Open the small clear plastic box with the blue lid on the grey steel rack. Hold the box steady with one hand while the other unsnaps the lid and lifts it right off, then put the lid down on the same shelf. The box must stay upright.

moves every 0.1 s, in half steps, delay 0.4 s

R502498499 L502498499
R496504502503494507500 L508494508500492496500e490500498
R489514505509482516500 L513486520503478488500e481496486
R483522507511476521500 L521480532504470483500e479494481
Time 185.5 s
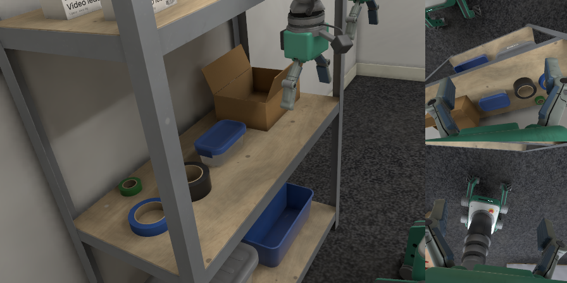C530 R582585508500600500568500573116e649513556 L531588432500600500432500427116e592475423

R479528507513474525500 L525478542503468481500e486498493
R475532509513474525500 L528476545504468479500e487500495
R476532510513474525500 L529476546504466479500e483498490
R475532509513474525500 L527476547505466481500
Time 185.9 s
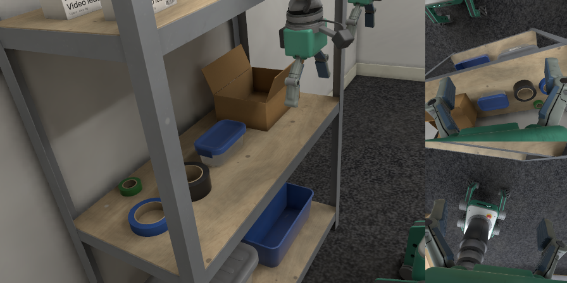C530 R580587509493600504562502579116e650513556 L533587435506600502440505420116e591474421

R475532509515474524500 L526474545505468481500
R475532509515474524500 L528476545505468481500e488500498
R475532509513474525500 L529476546505468481500e481496486
R477530508513476525500 L527476543505468481500e483498490
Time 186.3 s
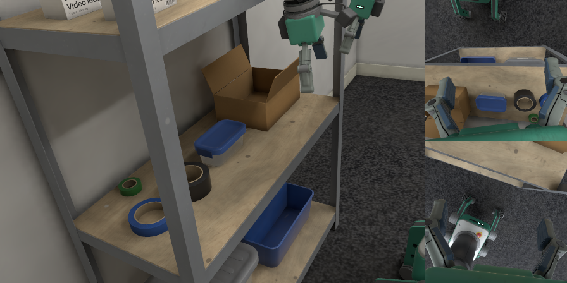C530 R574595511474596510545503589116e650515557 L539582445520598507463514408116e589474419

R479528507513476525500 L524476540505468481500
R481522506513474525500 L520480535505468481500
R485516506513474525500 L517484530505468481500
R493510503511480519500 L512488519502476484500
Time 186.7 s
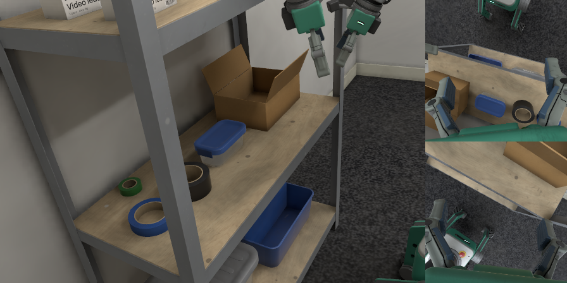C530 R568602513455589512526500596116e649518558 L544578455531594515488520403116e588473418

hold
L502498499502498499500
R499496498 L501498497
hold
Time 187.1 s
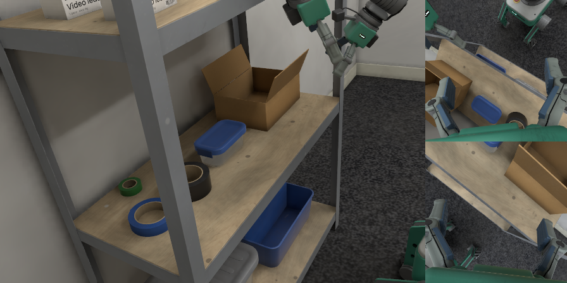C530 R564608514438578510509494599116e649523561 L548574462539589526514522404116e587473417

R501500497 L502500499500500500500
R502510499e502520504 L502512499e498518505
R502524499e504536505 L502526499e498532505
R502538499e502544504 L502536499e497542503
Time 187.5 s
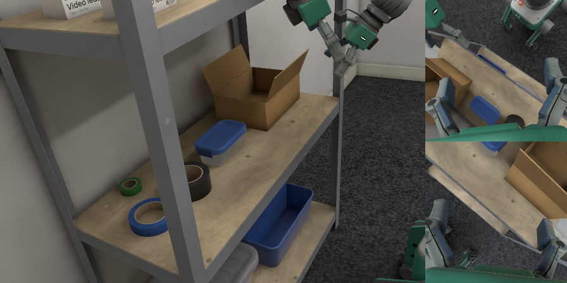C530 R564608514437577510507493599116e649525563 L548574463539588527517522404116e586473417

R502546499e498546501 L502544499e492544506
R502550499e496550502 L501550497e490546507
R502544499e498546501 L502544499e493544505
R502538499e500542500 L502538499e496542502
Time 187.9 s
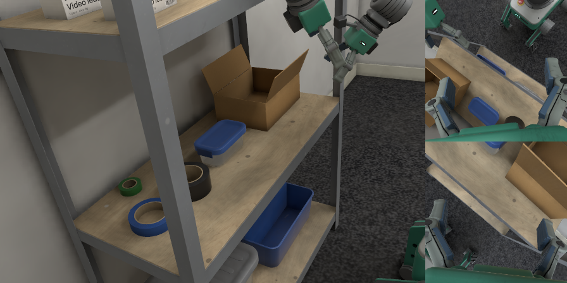C530 R564612514437577510507493599116e649529563 L548578463539588527517522404116e586476417

R501536497e500542500 L504536498e496542502
R501538497e500542500 L501538497e495542504
R502536499e501540502 L502536499e497542503
R502534499e503540501 L502534499e497542503
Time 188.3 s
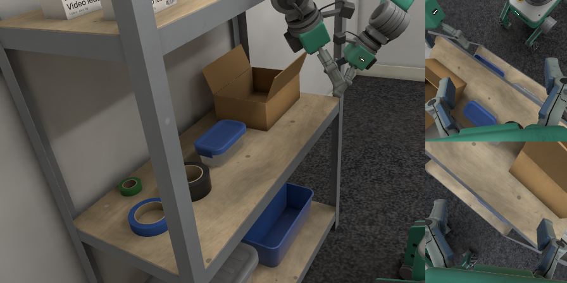C530 R564623514437577510507493599116e649539563 L548589463540588527517522404116e585485418

R502536499e501542502 L502538499e497542503
R502536499e500540500 L499536498e497542503
R500538500e500542500 L502538499e497542503
R502538499e500542500 L502536499e497542503
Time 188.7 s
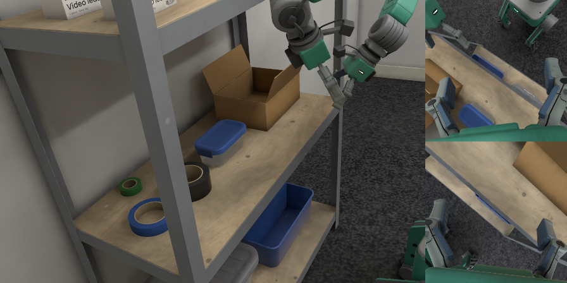C530 R564631514437577510507493599116e649547563 L548597463539588527517522404116e585494418

R502536499e500540500 L502534499e498542501
R502524499e504532500 L502526499e504540498
R501510497e504520500 L502512499e503526501
Re499506498
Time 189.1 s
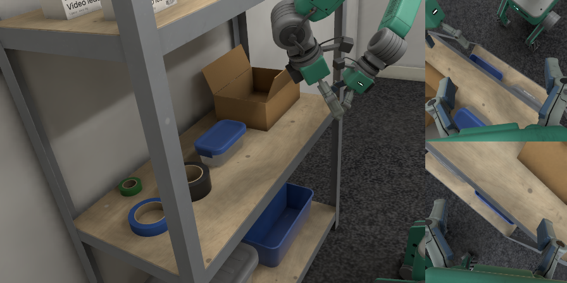C530 R564640514437577510507493599116e649556563 L548606463539588527517522404116e585503418

R500498500
hold
hold
hold
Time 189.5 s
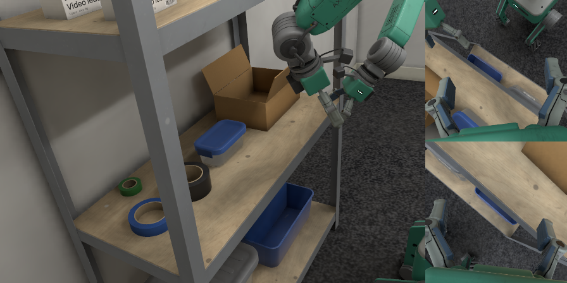C530 R564645514436577510507493599116e650563563 L548611463539588527517522404116e586510417

B500504502
B500515507
B500530514
B499545521
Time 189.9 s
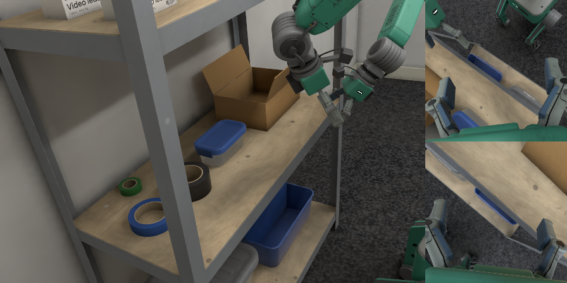C530 R564645514437577510507493599116e649562563 L548611463539588527517522404116e586510417

B499555526
B498560528
B498559529
B498554527
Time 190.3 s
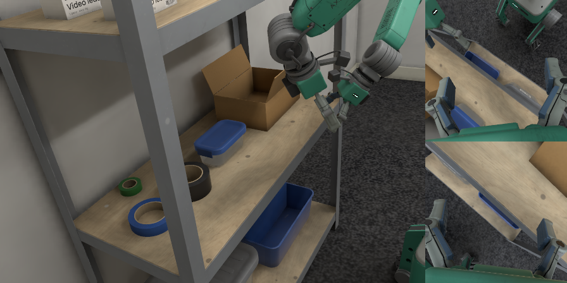C530 R557645507436576508504494600116e643562558 L543611455538588528519522404116e582510411

B499545523
B500534518
B500519511
hold
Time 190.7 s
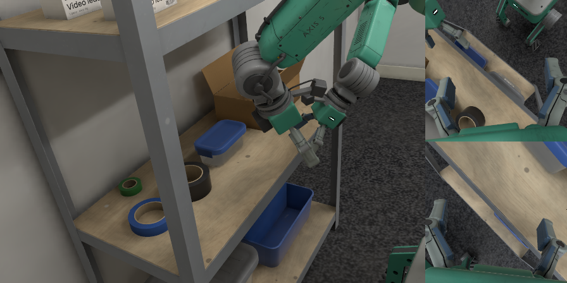C530 R534645477436577503496492600116e616562538 L524611424536587532528523407116e568510387

hold
hold
hold
hold
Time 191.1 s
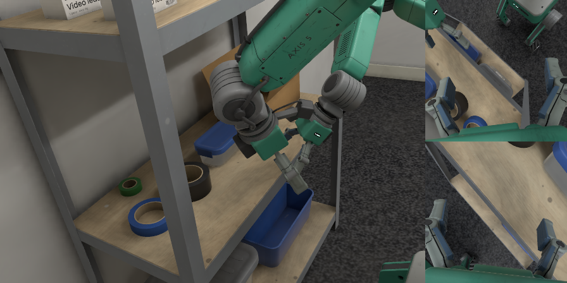C530 R523645463436577501491492599116e601562525 L515611409535587534532523408116e561510371

hold
hold
hold
hold
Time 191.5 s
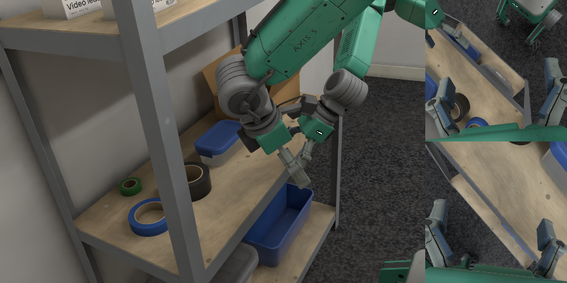C530 R525645465436577500491493599116e602562526 L517611411534588533532522408116e562510372

R492498502498488507500 L490510527500486498500
R483500504495474514500 L479526555499472494500e466518527
R476502512495468514500 L469536578497468495500e448524530
R471500516499470513500 L464538586499470494500e444530537
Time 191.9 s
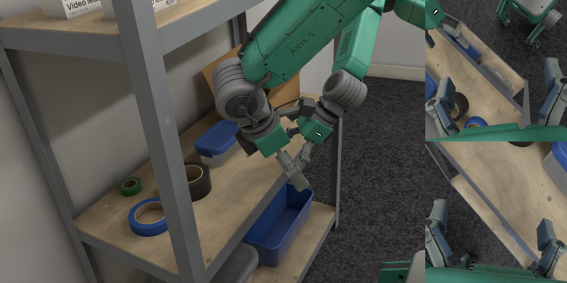C530 R524645464436577500491493599116e601562525 L516611410535588533532522408116e561510371

R466496521501470510500 L461538589500470494500e434536533
R461498525500470508500 L457540590500472494500e435542537
R458494529501472506500 L453536589502474493500e444550546
R457492532504474501500 L452534587502476493500e447554549
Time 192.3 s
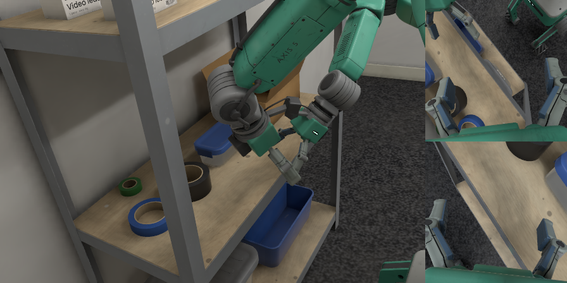C530 R520645466431571486474494596116e604566530 L511617423531587538549519415116e555513376

R453490535506474499500 L450532585504478491500e437558535
R448488540506474499500 L446530586504480491500e434562533
R446486547507476496500 L443528583504482491500e442570540
R445480551506476492500 L443526585504484491500e449578544
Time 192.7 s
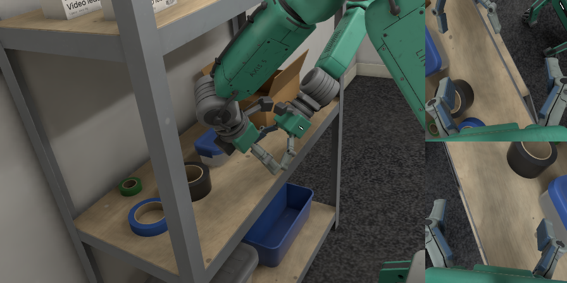C530 R511646471432568472455491589116e606564530 L502626442529585543566516426116e543522385

R442480554507476488500 L441526585506486490500e449590544
R440484557509476485500 L439524584505488488500
R442484556510476483500 L441520577505490488500
R446482555510478481500 L445516568505492488500
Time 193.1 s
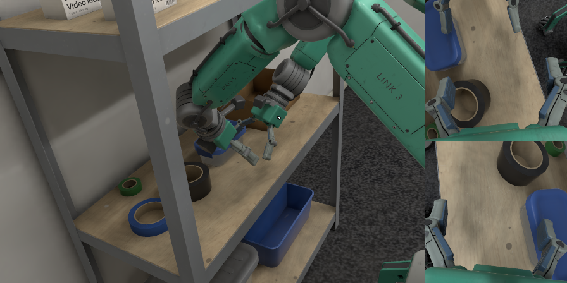C530 R500643481440571463439488578116e595547508 L490633461529583548576511436116e531535393

R460486543508482482500 L457510550505494488500
R471488532506486484500 L470506535504496491500
R479488524505488486500 L480500526504498493500
R491492513504492491500 L489498515503498495500
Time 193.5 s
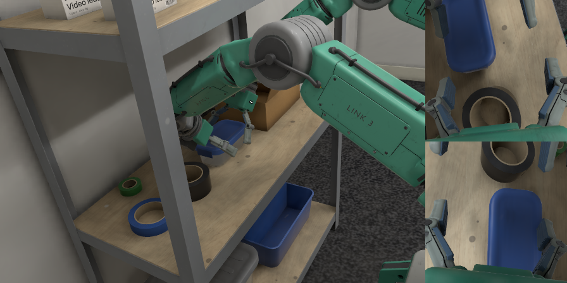C530 R487640494456580458424492565116e582553491 L477639478533578553582505442116e521554401

hold
hold
hold
hold
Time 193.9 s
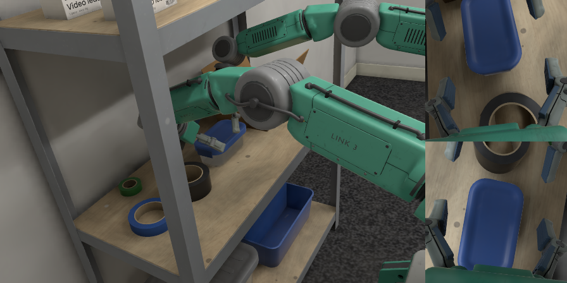C530 R480638501471586458417500556116e574572492 L471640486537575555583500444116e514572403

R504496499500500500500
R504496499
L505494495
hold
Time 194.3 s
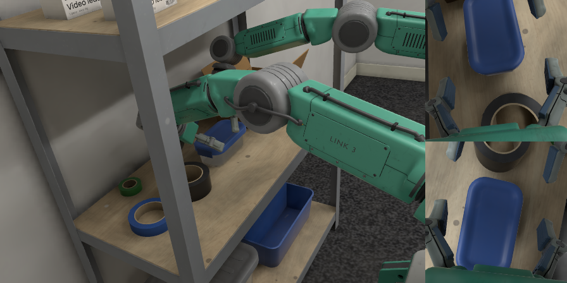C530 R480638501472587458417500556116e573576492 L471640486537574556583500445116e513573403

hold
hold
R505502495 L506526507
R503508489 L510556514
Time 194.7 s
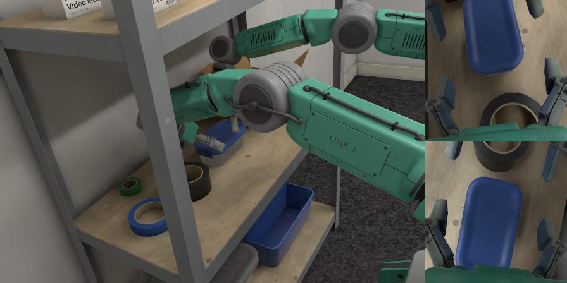C530 R480638501472587458417500556116e573576492 L471640486537574556583500445116e513573403

R496518485 L518572522
R493526481 L522564527
R492532475 L523550527
R489532474 L518532520500500500460
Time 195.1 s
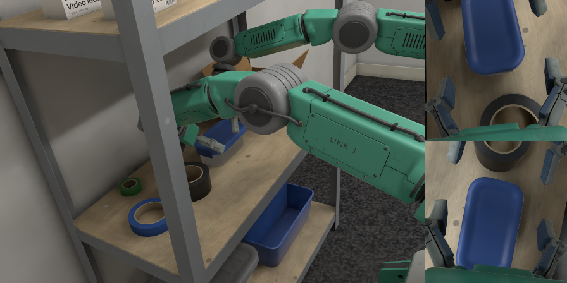C530 R480639500472587458417500556116e573576492 L471644487537574556583500445116e513574404

R493526479 L511514510500500500460
R498518486500500502460 L506502500500500500460
R502508491500500502460
R505502495500500500460 L503494497500500500460
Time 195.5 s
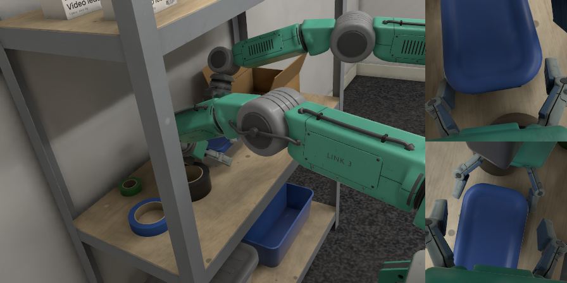C530 R478644497472587458417500556116e572581490 L475656492537574556583500445116e513586407

R506498499500500500460 L503496497500500500460
R506496499500500500468 L503496497500500500490
L503496497500500500470
hold
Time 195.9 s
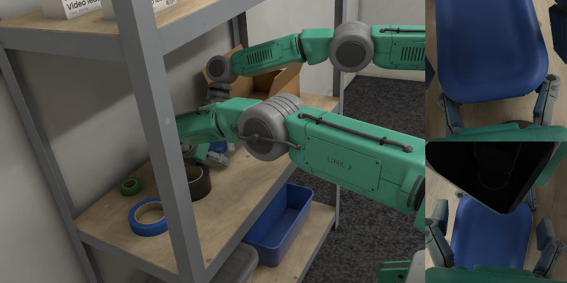C530 R476649494472587458417500555108e571587489 L476659494537574555583500445077e514589407

hold
hold
hold
hold
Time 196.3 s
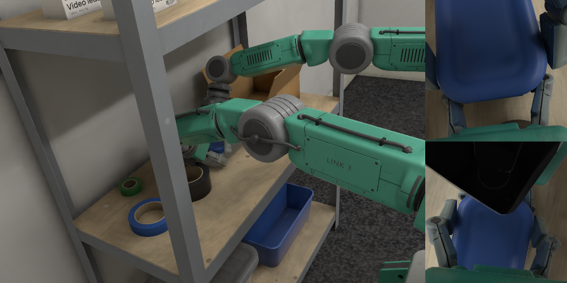C530 R476649494472587458417500555100e571588489 L475659494538574555583499444074e513590407

hold
R506492499 L503498497
R506486499
R505480497 L503500497
R507472496
R508468498
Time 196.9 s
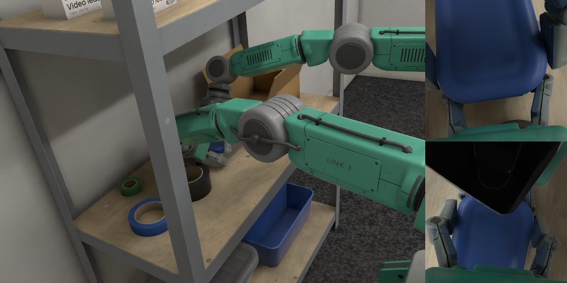C530 R476649494472587458417500555100e571588489 L475659494538574555583499444074e513590407

R508474500
R509476502
R511476503
R512482507
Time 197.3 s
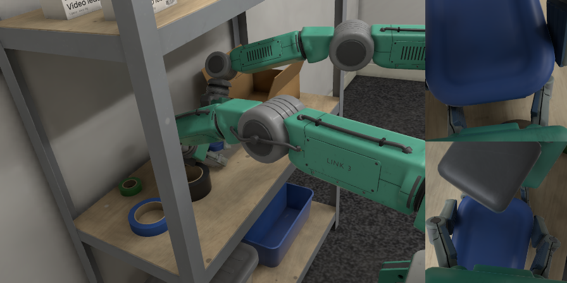C530 R476646494472587458417500555100e571586489 L475659494538574555583499445074e513590407

R513488509
R510494506
hold
hold
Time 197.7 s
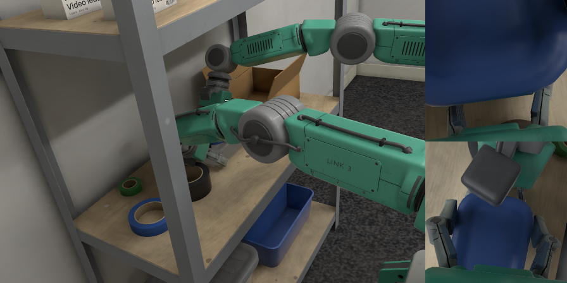C530 R476641495472587458417500555100e571582489 L475659494538574555583499444074e513590407

hold
hold
hold
R509496496
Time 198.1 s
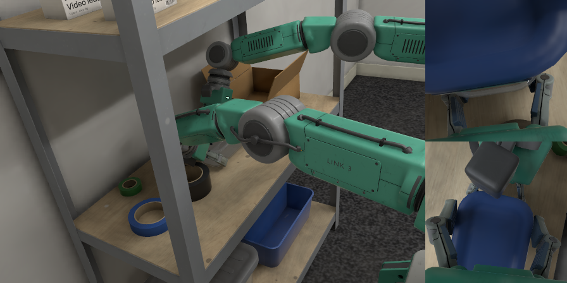C530 R477640496472587458417500555100e572580490 L475659494538574555583499444074e513590407

R509494496
hold
R506496499
hold
L503496497
hold
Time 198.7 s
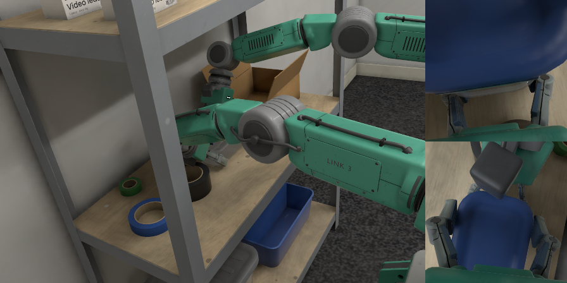C530 R478640495472587458417500555100e572578490 L475659494538574555583499444074e513591407

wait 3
R527496491 L503496497500500500540
R547496484 L503496497500500500540
R560492478 L505496497500500500540
R575496472e535414501 L503496497500500500540
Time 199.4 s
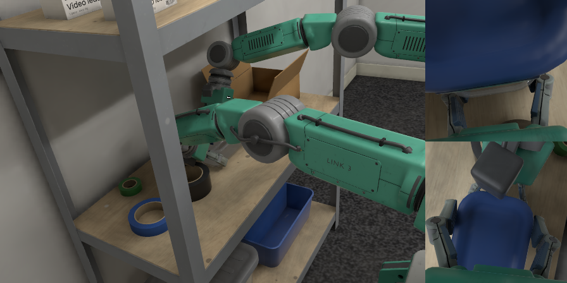C530 R478640495472587458417500555100e572578490 L475659494538574555583499444074e513590407

R593496461e547408505 L503496497500500500540
R600502454e546420501 L505496497500500500524
R592516456e535444499 L503494497
R562540469e512486507 L495478487
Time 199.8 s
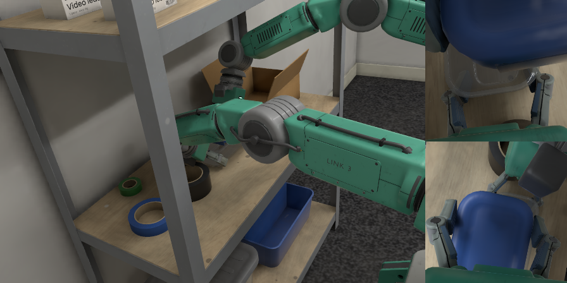C530 R487640492471586459417499556100e576563488 L475659494538574555583499444081e513591407

R531560486e489522515 L487456472500500502500
R509566496e476544519 L482434463
R500562502e475548517 L486422460
R499544502 L507430455500500500500
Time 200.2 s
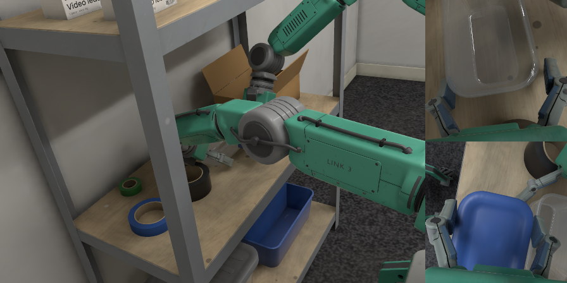C530 R506642483471586459417499556100e587544488 L475658493538574555583499444115e513591407

R499528502 L534446448
R500510502 L559462441
R500504500500500500510 L578476441
R500500500 L581488444
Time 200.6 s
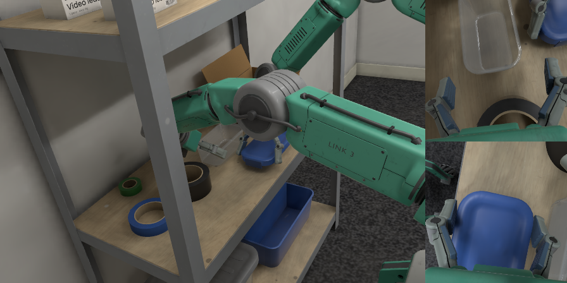C530 R508656483472587458417500555100e584549491 L472645486537574556583500444116e512577404

L572494452
R502498500 L544496470
hold
L502498500
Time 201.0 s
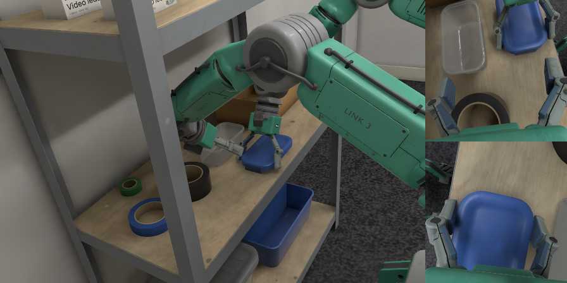C530 R508659483472586458417500555100e583553492 L485638474537574556583500445116e518553398

L502500500
hold
hold
hold
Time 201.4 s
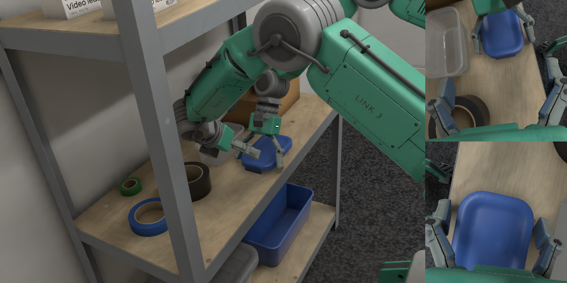C530 R508660483472586458417500555110e582553492 L492638469537574556583500444116e522544394

hold
hold
R500496502 L500496502
R499496502
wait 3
R505470497
